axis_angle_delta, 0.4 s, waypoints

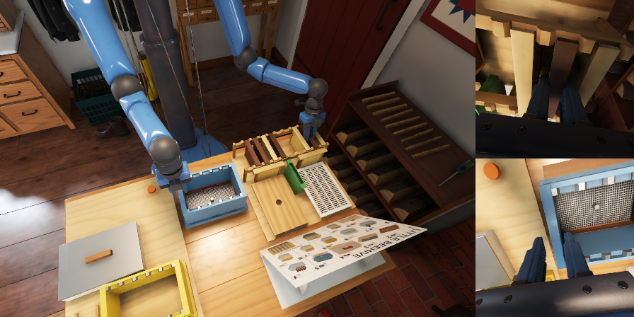R 610 -107 181, 0 0 -100, 5 100 0, 28. L 516 477 108, 26 -1 -96, 1 100 -1, 19. Base. Camera 1011 -79 921, -51 23 -83, 36 93 4

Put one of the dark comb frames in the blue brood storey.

left position: 0.1 -0.4 10.6; gripper: 0.0
